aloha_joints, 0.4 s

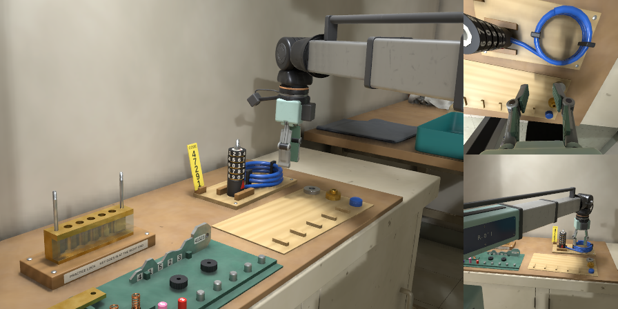R joints 31 87 181 181 0 -87 -42, 755 -421 90, 0 0 -100, 20 -98 0, 45. Torso joints 600. Base. Camera 159 579 412, 58 -77 -27, -79 -61 4
[0.538, 1.521, 0.181, 0.181, 0.002, -1.520, -0.737, 0.47, 0.600, 0.000, 0.000, 0.000]

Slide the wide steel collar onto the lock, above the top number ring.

[0.618, 1.465, 0.185, 0.184, 0.003, -1.464, -0.620, 0.47, 0.600, 0.000, 0.000, 0.000]
